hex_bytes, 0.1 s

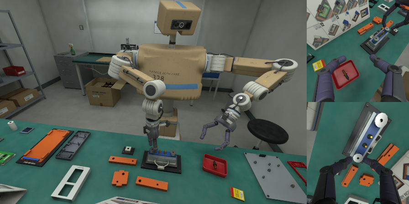R 9 538 474, 2 100 -1, 32 -2 -95, 28, tips 0 -23 145, 0 22 146. L 273 481 459, -60 70 -38, -63 -12 77, 60, tips 0 38 146, 0 -38 147. Base. Camera 641, 1 51 86, 100 -3 0

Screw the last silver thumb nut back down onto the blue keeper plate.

7E57F774B7448728028948007D480680083180580080080080080080085E800800800800800800800800800
